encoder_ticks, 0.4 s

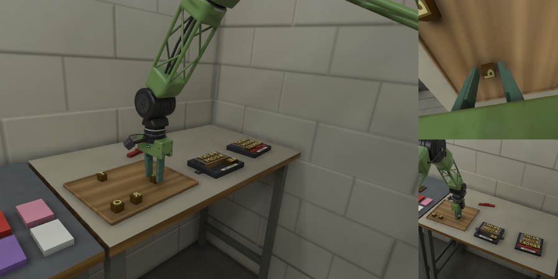R joints -5 62 86 0 32 -88, 973 81 17, 0 0 -100, 100 6 0, 40. Torso joints 816. Base. Camera 370 531 395, 62 -72 -30, -74 -67 8
1990,2750,3024,2048,2417,1045,40,816,0,0,2048

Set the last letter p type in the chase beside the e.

1990,2750,3025,2048,2416,1045,13,816,0,0,2048
